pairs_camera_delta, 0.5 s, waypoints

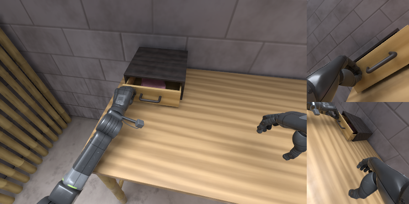R 348 115 428, 1 69 72, -29 -69 66, 73, tips 15 3 124, 21 90 125, 4 91 125, -12 91 122, -27 91 109. L -96 -32 700, 16 -8 98, -12 99 10, 0, tips 15 -43 123, 21 -53 125, 4 -49 125, -12 -51 122, -28 -53 109. Base. Head 11 43. Camera 556, -1 -69 -73

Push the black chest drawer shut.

R: position x=+0 y=+0 z=+0 grip=+1 thumb thumb_x=+0 thumb_y=+1 thumb_z=+0 index index_x=+0 index_y=+1 index_z=+0 middle middle_x=+0 middle_y=+0 middle_z=+0 ring ring_x=+0 ring_y=+1 ring_z=+0 little little_x=+0 little_y=+2 little_z=+0 | L: position x=+6 y=-21 z=+20 rotation rx=+0.1 ry=+0.0 rz=+0.0 grip=+1 thumb thumb_x=+0 thumb_y=-2 thumb_z=-1 index index_x=+0 index_y=+1 index_z=+0 middle middle_x=-1 middle_y=+0 middle_z=+0 ring ring_x=+0 ring_y=+0 ring_z=+0 little little_x=+0 little_y=-1 little_z=+0 | base forward=+0 left=+0 turn_left=+0.0 | head pan=-0.2 tilt=+0.0
